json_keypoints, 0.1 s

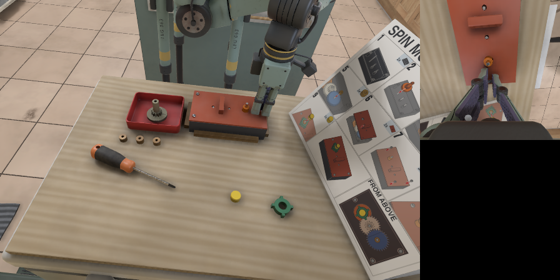R 547 226 79, 0 0 -100, -100 2 0, 7. Base. Camera 1032 135 516, -63 -3 -78, -14 99 7
{"arm": {"points": [547.3, 226.6, 199.1, 560.8, 226.2, 79.1, 533.3, 226.7, 79.1]}, "base": [0.0, 0.0, 0.000]}

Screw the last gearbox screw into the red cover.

{"arm": {"points": [544.3, 228.4, 199.1, 552.5, 223.1, 79.1, 535.5, 233.8, 79.1]}}
